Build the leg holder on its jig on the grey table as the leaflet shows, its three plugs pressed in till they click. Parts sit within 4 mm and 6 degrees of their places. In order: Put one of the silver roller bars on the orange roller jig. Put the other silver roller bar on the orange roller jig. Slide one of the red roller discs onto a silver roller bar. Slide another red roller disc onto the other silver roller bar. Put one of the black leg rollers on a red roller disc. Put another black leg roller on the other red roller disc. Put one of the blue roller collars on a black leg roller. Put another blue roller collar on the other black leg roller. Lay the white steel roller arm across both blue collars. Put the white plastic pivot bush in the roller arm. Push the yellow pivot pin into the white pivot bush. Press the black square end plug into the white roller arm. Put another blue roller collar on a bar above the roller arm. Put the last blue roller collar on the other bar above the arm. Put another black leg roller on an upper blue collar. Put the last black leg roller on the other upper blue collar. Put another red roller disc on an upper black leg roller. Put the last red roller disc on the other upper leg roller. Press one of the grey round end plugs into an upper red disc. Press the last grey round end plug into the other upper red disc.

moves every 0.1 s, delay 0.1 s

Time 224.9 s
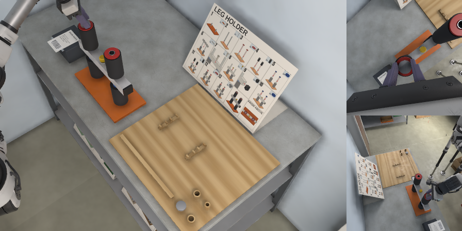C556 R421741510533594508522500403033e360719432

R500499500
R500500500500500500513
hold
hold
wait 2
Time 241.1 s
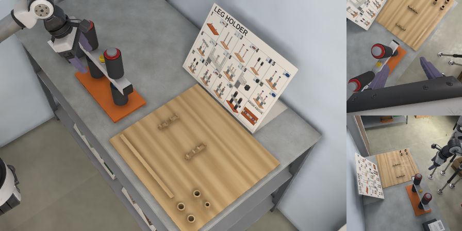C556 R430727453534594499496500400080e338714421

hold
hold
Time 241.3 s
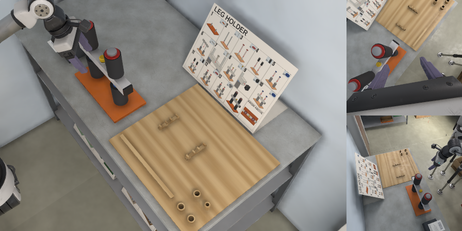C556 R430727453534594499496500400080e338714421

done
